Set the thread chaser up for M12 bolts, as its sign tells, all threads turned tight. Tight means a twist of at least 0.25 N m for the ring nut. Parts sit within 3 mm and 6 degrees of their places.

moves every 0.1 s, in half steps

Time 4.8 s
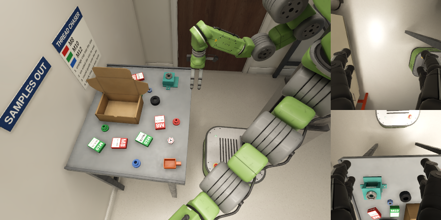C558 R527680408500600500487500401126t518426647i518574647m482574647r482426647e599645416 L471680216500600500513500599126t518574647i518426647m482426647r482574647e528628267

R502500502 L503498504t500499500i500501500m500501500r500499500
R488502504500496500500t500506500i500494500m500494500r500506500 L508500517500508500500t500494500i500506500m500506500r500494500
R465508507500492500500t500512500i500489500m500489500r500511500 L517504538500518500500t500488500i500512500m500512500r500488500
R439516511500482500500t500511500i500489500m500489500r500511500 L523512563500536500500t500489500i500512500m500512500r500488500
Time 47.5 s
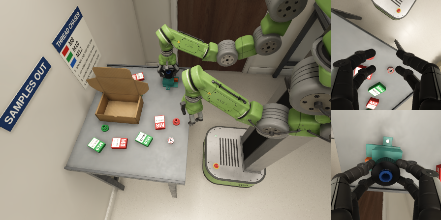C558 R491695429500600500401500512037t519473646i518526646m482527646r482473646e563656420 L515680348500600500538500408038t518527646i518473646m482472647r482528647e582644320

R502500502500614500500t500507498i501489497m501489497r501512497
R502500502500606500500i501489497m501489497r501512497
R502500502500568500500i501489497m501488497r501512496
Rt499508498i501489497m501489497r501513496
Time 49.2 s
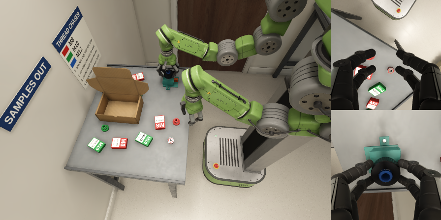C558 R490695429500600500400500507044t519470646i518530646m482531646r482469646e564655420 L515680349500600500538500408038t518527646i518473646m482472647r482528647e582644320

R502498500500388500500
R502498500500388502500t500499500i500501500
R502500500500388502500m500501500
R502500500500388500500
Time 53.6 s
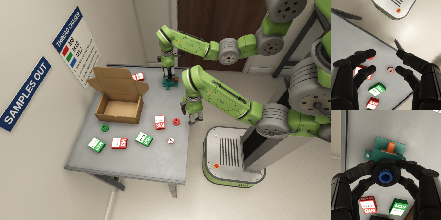C558 R491695429500600500506500400037t518474646i518527646m482527646r482473646e565653420 L515680349500600500538500408038t518527646i518473646m482472647r482528647e582644320

R500498500500610500500
R500498500500610500500
R500498500500612500500e496504501
R500498502500612500500
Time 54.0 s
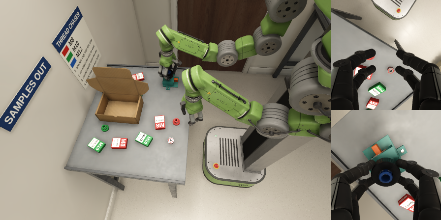C558 R491696429500600500431500428037t518473646i518527646m482527646r482473646e564656420 L515680349500600500538500408038t518527646i518473646m482472647r482528647e582644320

R500498502500612500500t500508498i500488497m500488497r500513497e496500501
R500498502500612500500e498498500
R502498502500612500500e498496500
R502498502500612500500e498500500
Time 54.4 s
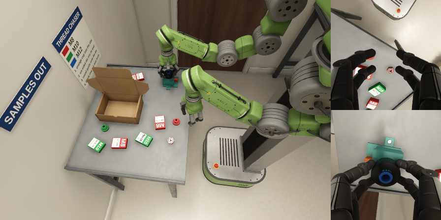C558 R491696429500600500400500503037t519474646i518526646m482527646r482473646e564656420 L515680348500600500538500408038t518527646i518473646m482472647r482528647e582644320

R502498502500612500500e498500500
R502498502500612500500
R502498502500604500500t500507498i500489497m500489497r500512497
R502498502500566500500
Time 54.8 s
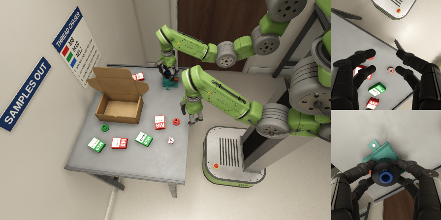C558 R490696429500600500431500572037t519473646i518526646m482527646r482473646e563658420 L515680349500600500538500408038t518527646i518473646m482472647r482528647e582644320

R502498500500524500500
hold
hold
Rt500505499i500492498m500492498r500509498
R502498502500498500500t500502500i500497500m500497500r500503500
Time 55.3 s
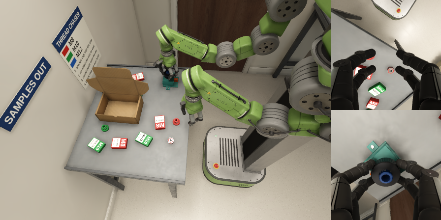C558 R490696429500600500434500575037t519473646i518526646m482527646r482473646e563658420 L515680349500600500538500408038t518527646i518473646m482472647r482528647e582644320

R502498502500496500500t500499500i500501500m500501500r500499500
R502498500500488500500t500499500i500501500r500499500
R502498500500452500500t500498500i500502500m500502500r500499500
R504498499500410500500t500498500i500502500m500503500r500499500
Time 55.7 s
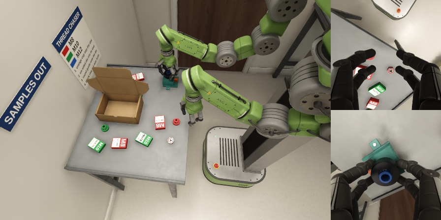C558 R490695429500600500417500556042t519471646i518528646m482529646r482470647e563658420 L515680349500600500538500408038t518527646i518473646m482472647r482528647e582644320

R504500499500392500500i500502500r500499500
R502500500500390502500m500501500
R502498500500388502500
R502498500500388500500i500501500r500499500
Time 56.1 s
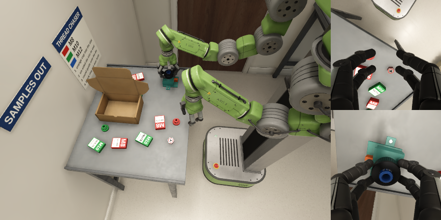C558 R491696429500600500401500487044t519470646i518530646m482531646r482469647e564655420 L515680349500600500538500408038t518527646i518473646m482472647r482528647e582644320

R502498500500388500500t500499500m500501500
R502498500500388500500i500501500
R502498500500388500500t499499500i500501500r500499500
R502498500500388500500t499499500
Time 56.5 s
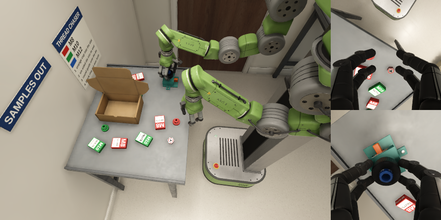C558 R491695429500600500452500412046t519469646i518531646m482531646r482469647e565651420 L515680349500600500538500408038t518527646i518473646m482472647r482528647e582644320

R502500500500388500500i500501500
R502500498500388502500
R502498500500388502500
R502498500500388500500
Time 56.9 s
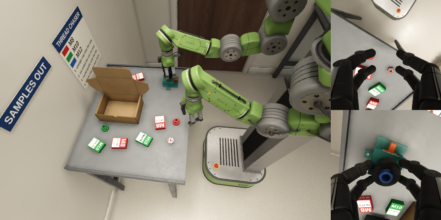C558 R491695429500600500533500406047t518468646i518532646m482531646r482468647e566648420 L515680349500600500538500408038t518527646i518473646m482472647r482528647e582644320

R502498500500388500500
R502500500500388500500
R502498500500388502500
R502498500500390502500
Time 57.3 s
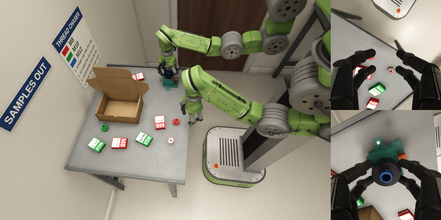C558 R490695429500600500592500462047t518468646i518532646m482531646r482468647e566644420 L515680349500600500538500408038t518527646i518473646m482472647r482528647e582644320

R502498500500388500500
R502498498500388500500
R502498500500388502500
R502500500500388502500
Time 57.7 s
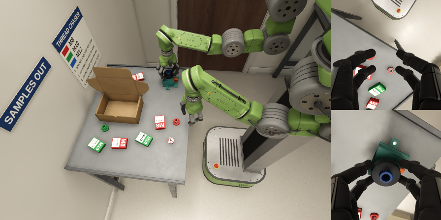C558 R491696429500600500590500543047t518468646i518532646m482531646r482468647e567641420 L515680349500600500538500408038t518527646i518473646m482472647r482528647e582644320

R502498500500388500500
R502498500500390500500e500496500
R502498500500390502500
R502500500500396502500e500502500
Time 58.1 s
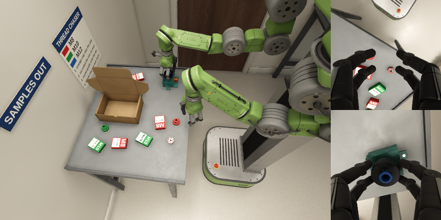C558 R490696429500600500530500595047t518468646i518532646m482531646r482468647e567639420 L515680349500600500538500408038t518527646i518473646m482472647r482528647e582644320

R502498500500434500500
R502498500500476500500
R502498500500496500500
hold
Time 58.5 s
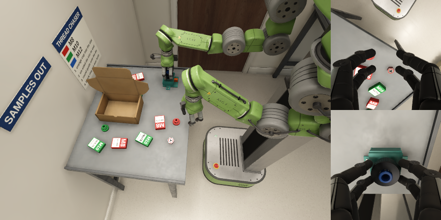C558 R491696429500600500510500599047t518468646i518532646m482531646r482468647e567639420 L515680349500600500538500408038t518527646i518473646m482472647r482528647e582644320

Rt500502501i500498501m500498501r500503500
Rt500504501i500496501m500496501r500505500
R502498500500502500500t500505500i500495500
R502498500500504500500t500505499i500493499m500494499r500507499
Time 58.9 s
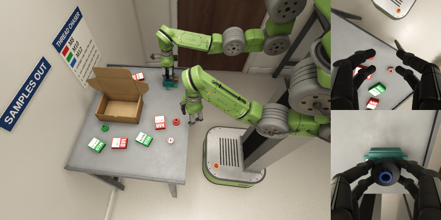C558 R491696429500600500511500599041t518471647i518528647m482529647r482471647e567639420 L515680349500600500538500408038t518527646i518473646m482472647r482528647e582644320

R502498500500512500500t500510497i500486496m500486496r500515496
R502498500500550500500t500513496i500481494m500481494r500520494
R502498500500590500500t500510497i500486496m500485496r500515496
R502498500500608500500t500508498i500489497m500489497r500512497
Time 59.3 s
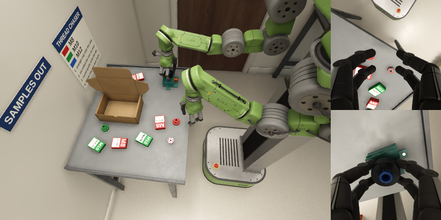C558 R491696429500600500545500589037t518473646i518526646m482526646r482473646e567641420 L515680349500600500538500408038t518527646i518473646m482472647r482528647e582644320

R502498500500610500500t500506498i500491497m500491497r500510497
R502498500500610500500t500505499i500492498m500492498r500509498
R502498500502612500500i500493498m500493498r500508498
R502498500502614500500
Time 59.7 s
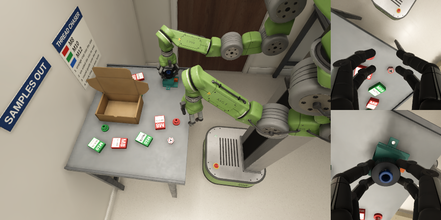C558 R491696429500600500596500527038t519473646i518527646m482527646r482473646e566645420 L515680349500600500538500408038t518527646i518473646m482472647r482528647e582644320

R502498500500612500500i500492498m500492498
R500498502500612500500
R502498502500612500500
R502498500500612500500
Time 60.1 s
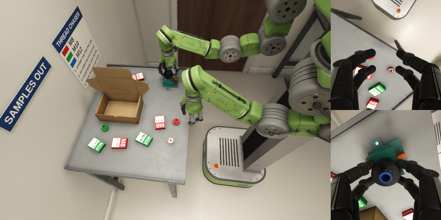C558 R491696429500600500578500438038t519473646i518527646m482527646r482473646e566650420 L515680349500600500538500408038t518527646i518473646m482472647r482528647e582644320

R502498500500612500500
R502498500500612500500
R502498500500612500500
R502498500500612500500
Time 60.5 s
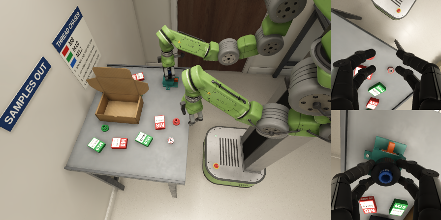C558 R491696429500600500517500401038t519473646i518527646m482527646r482473646e565654420 L515680349500600500538500408038t518527646i518473646m482472647r482528647e582644320

R502498500500612500500
R502498502498610500500
R502498502498610500500e494504503
R502498500500612500500
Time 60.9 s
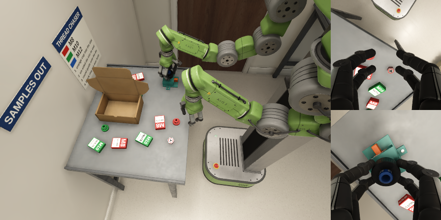C558 R491696429500600500430500428038t519473646i518527646m482527646r482473646e564657420 L515680349500600500538500408038t518527646i518473646m482472647r482528647e582644320

R502498500500612500500e494500501
R502498500500612500500e496498501
R502498500500612500500e496496501
R502498500500612500500e498498500
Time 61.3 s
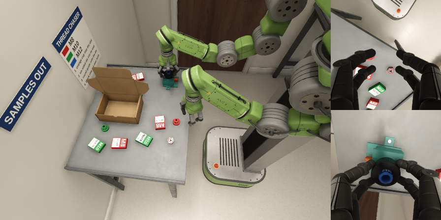C558 R491696429500600500400500493038t519473646i518527646m482527646r482473646e563657420 L515680349500600500538500408038t518527646i518473646m482472647r482528647e582644320

R502498500498610500500e498500502
R502498500500612500500
R502498500500606500500
R502498500500566502500
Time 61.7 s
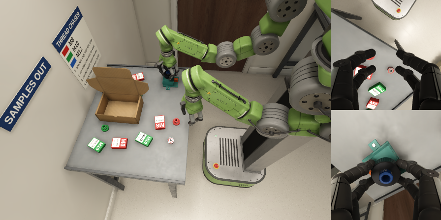C558 R491696429500600500431500572038t519473646i518527646m482527646r482473646e563658420 L515680349500600500538500408038t518527646i518473646m482472647r482528647e582644320

R502498500500524502500t500504499i501493499m501493499
hold
hold
R502498500500498500500t500503499i500494499m500494499r500506499
Rt500501500i500498500m500498500r500502500
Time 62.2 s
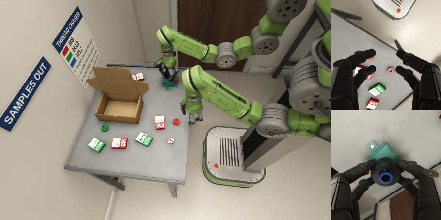C558 R491696429500600500434500575038t519473646i518527647m482527646r482473646e563659420 L515680349500600500538500408038t518527646i518473646m482472647r482528647e582644320

R502498500500496500500t500499500i500501500m500501500r500499500
R502498500500488500500t500499500i500501500r500499500
R502498500500450500500t500498500i500502500m500502500r500498500
R502498500500410500500t500498500i500502500m500503500r500498500
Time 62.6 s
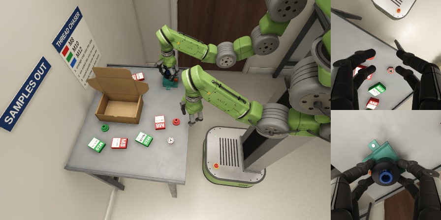C558 R491696429500600500428500569042t519471647i518529647m482529647r482471647e563658420 L515680349500600500538500408038t518527646i518473646m482472647r482528647e582644320

R502498500500392500500t500497500i500503500r500498500
R502498500500388500500
R502500500500388500500
R502500500500388500500m500501500r500499500
